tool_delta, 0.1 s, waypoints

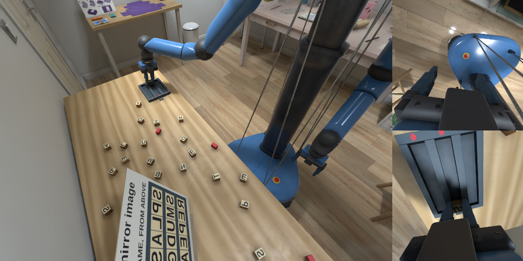R -319 628 921, -15 99 -2, -84 -14 -52, 25. L 491 823 422, 0 100 0, -67 0 74, 94. Base. Camera 1448, -4 77 63, 100 6 0

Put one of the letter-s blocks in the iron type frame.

R497503508514500499491 L500500500499501500500 B500501500
